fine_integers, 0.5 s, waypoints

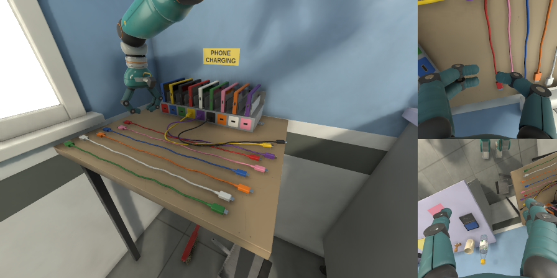R 360 -92 448, 0 0 -100, 0 100 0, 126, tips 0 -75 146, 12 74 147, -12 74 147. L 366 596 55, -5 6 -100, -100 -4 5, 26, tips 0 22 130, 12 -21 130, -12 -21 131. Base. Head 46 31. Camera 171 65 255, 60 62 -52, 72 -70 0
36018,-9184,44754,0,-31407,-20,12610,0,-7489,14559,1152,7363,14674,-1152,7363,14674,36575,59634,5527,-22563,21691,1214,2575,0,2200,12965,1151,-2089,13044,-1151,-2083,13053,0,0,0,8016,5423

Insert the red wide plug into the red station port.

36054,-9180,44665,-6,-31388,-9,12610,0,-7487,14559,1152,7360,14675,-1151,7360,14675,33022,64803,3659,-26606,17048,1401,2583,0,2202,12962,1151,-2137,13056,-1151,-2139,13073,16,8,-3,7992,5408
